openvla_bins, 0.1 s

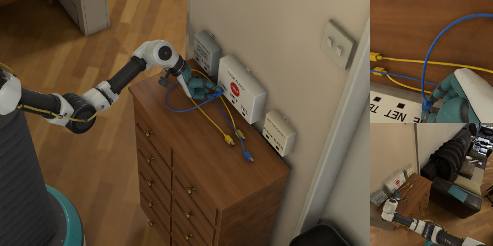R 101 -99 1912, 99 17 4, -14 65 75, 0, tips 16 37 124, 17 59 125, 7 45 63, -10 43 56, -22 41 51. Base. Camera 1511, 2 -61 -79

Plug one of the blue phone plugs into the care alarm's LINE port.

130 127 129 128 128 128 0 128 128 128 128 128 128 128 128 128 128 128 128 128 128 128 128 128 128
